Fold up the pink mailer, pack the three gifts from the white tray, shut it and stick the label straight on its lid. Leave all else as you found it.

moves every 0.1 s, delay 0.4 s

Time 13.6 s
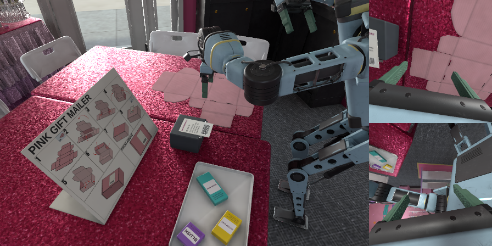C541 R596572447526560424592509539110e609558557 L523636462500600500529500596110e550587389

R476473488483521468500e502504504
R471475493482522466500e502506504
R467478497482522464500e502505504
R464482502483522460500e502505504
R462487506482521456500e502506504
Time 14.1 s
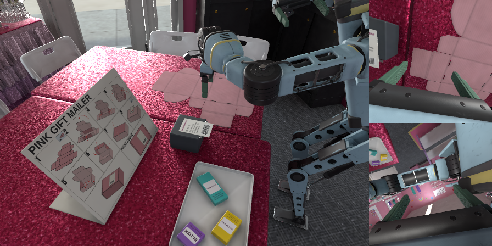C541 R588557437514520403593464506110e610560560 L523636462500600500529500596110e550586389

R461493509481520451500
R461500512480519447500
R461508516479519444500e501505502
R460516520478519444500e501504502
R459522526477520445500e501506502
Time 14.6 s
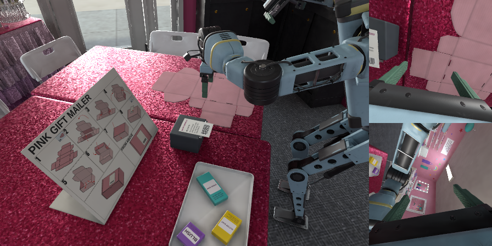C541 R567549439473490404530405501110e612563562 L523636462500600500529500596110e550586389

R457530532478522448500e502507504
R456537540480525452500e502506503
R455543549483528456500
R456550560486531459500
R459555571489533462500
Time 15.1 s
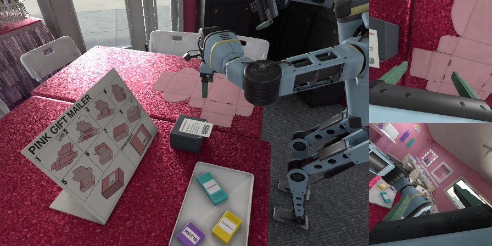C541 R545561453433503426446429546110e612566563 L523636462500600500529500596110e550587389

R466559578493533465500e506510508
R476561583497532467500e507510509
R488559583499530469500e507509509
R499556580500528470500e507508509
R509551574500525471500e507508508
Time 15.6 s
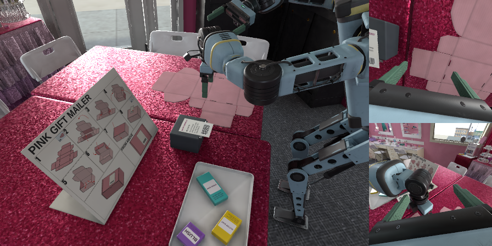C541 R524590489418547467456484588110e615571567 L523636462500600500529500596110e550586389

R517545566500521473500
R523541558500519474500
R526536550499517475500
R527529543498514478500
R528524536498512480500
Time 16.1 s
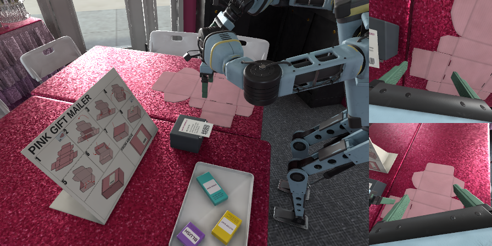C541 R528618528447585499496499600110e619575572 L523636462500600500529500596110e550587389

R528521530498511482500
R525516523497509484500
R521512518497507487500
R518509515498506489500
R515507511498504491500
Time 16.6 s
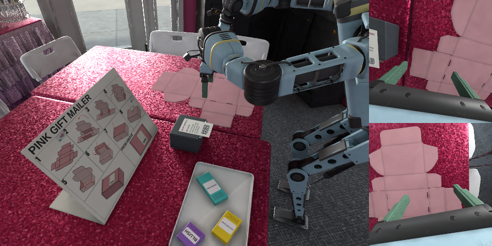C541 R542632549483598504520500598110e623579576 L523636462500600500529500596110e550587389

R510504507498503494500
R506502505499502496500
hold
hold
R497508501500500500482 L496507501500500500482
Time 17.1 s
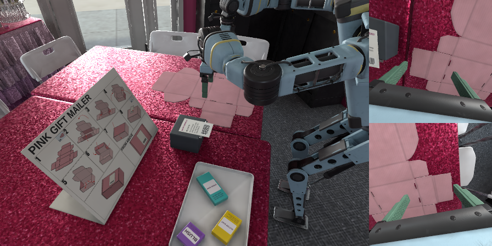C541 R550636555499600500528500596110e624580577 L523636462500600500529500596110e550587389

R493516504500500500463 L492514502500500501463
R492521505 L490519502
R492519505500500501468 L490518502500500500465
R492519504 L491517502
R492519504501501500478 L491516502500500500475
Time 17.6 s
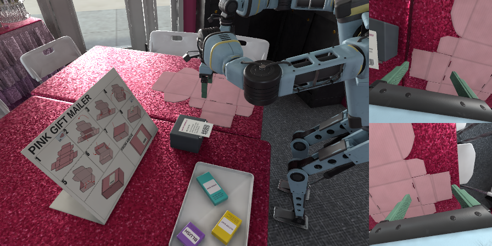C541 R549640556500600500529500596080e623582576 L520640462500600500529500596083e550588390

R492519504 L491517502
R491519504500500500477 L491518502500500501477
R492519505 L491517502
R492519505500500501477 L490517502500501500478
R492518504 L491517503
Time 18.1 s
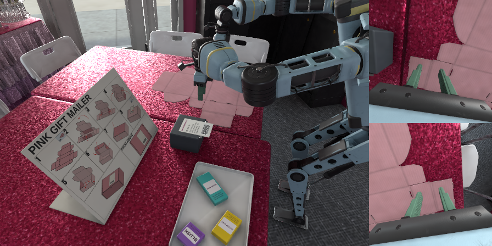C541 R545650559500600500530500595030e620587571 L515649464500600500529500596030e551592394

R493520503 L492519502
R493524501 L494523503
R493528500 L495527503500500501500e503508510
R496525499 L498525503
R499517499 L499517501
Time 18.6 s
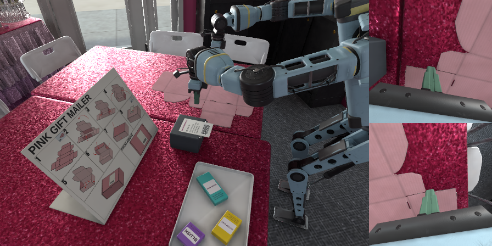C541 R541660561500600500530500596000e617591565 L511657465500600500530500595000e551595399

R500508500 L500509500
R500505500
hold
hold
R497505496 L501504506
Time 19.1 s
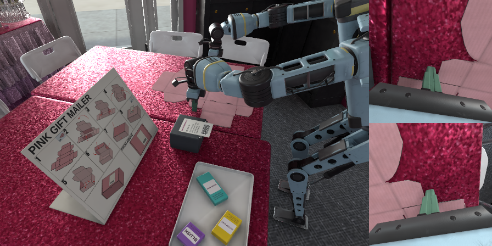C541 R539669561499600500530500596000e614595558 L509666466499600500530500595000e553599403

R495504493 L501503511
R494502492 L501502512
R495501494 L501500509
R498497496 L501496505
R498492497 L501492503
R498487496499500501500 L501487504502500500500
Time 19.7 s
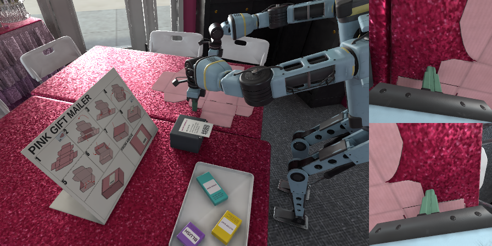C541 R538669559500600501530499596000e612595556 L510666468499600499529501596000e553599405

R499485495498500501500e501491507 L501485505503500499500
R498484492496500501500e501490508 L502483508504500499500
R496483489494500502500 L503482511505500498500
R496483485492500502500 L504483514507500498500
R495482481491499503500 L505483518509500497500
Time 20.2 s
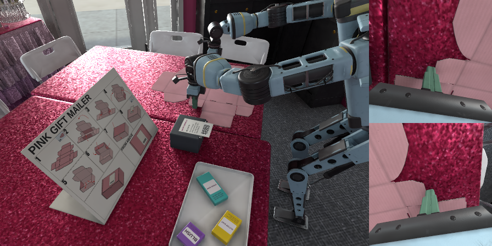C541 R538666559500600500530500595000e613593558 L510663470500600500530500596000e552597404

R494486478490499503500 L506485522511500497500
R493491476490500503500 L507490525511500497500
R493495475490500502500 L507495526510500497500
R492496477491500502500 L507499525509500497500e501502507
R493502480494500502500 L507507523
